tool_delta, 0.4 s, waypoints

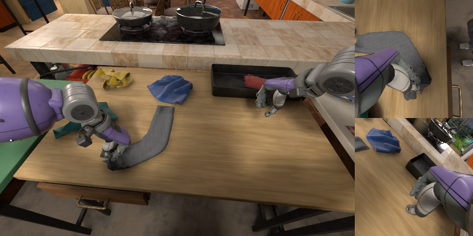R 278 352 350, 0 100 0, -20 0 98, 22, tips 15 28 124, 21 65 125, 4 65 125, -13 66 122. L -209 457 236, -42 87 -23, -77 -48 -42, 0, tips 14 -37 126, 22 -49 125, 4 -51 126, -13 -47 122. Base. Head 0 49. Camera 1305, 0 75 66, 100 0 0

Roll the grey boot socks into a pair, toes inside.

R500500500500500500501t500500500i500501500m500500500r500500500 L500499496494500500500t503479493i498510496m500506497r500500500 B500500500 E500500
